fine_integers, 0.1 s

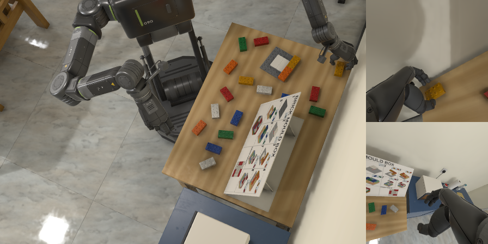R 510 -81 447, 0 0 -100, 97 26 0, 54, tips 15 12 124, 23 81 125, 6 81 125, -10 40 66, -22 39 59. L 353 671 50, 0 0 -100, -56 -83 1, 44, tips 15 -17 124, 24 -76 125, 6 -76 125, -10 -40 66, -22 -39 60. Base. Camera 1061 42 1801, -36 -4 -93, 27 95 -15
51031,-8121,44746,19128,24891,-51,5436,1485,1197,12429,2348,8133,12509,582,8133,12530,-983,4019,6601,-2163,3935,5937,35315,67135,5006,29998,-9168,-27,4426,1527,-1715,12431,2372,-7643,12535,591,-7639,12486,-979,-4049,6630,-2152,-3876,5979,0,0,0

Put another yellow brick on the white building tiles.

51018,-8067,44751,19126,24893,-42,5412,1529,1180,12419,2354,8150,12510,606,8101,12503,-987,4021,6583,-2168,3952,5931,35374,67225,3958,29998,-9170,-32,4463,1539,-1681,12435,2365,-7674,12535,589,-7657,12491,-981,-4050,6549,-2045,-3872,5947,11,-8,-1
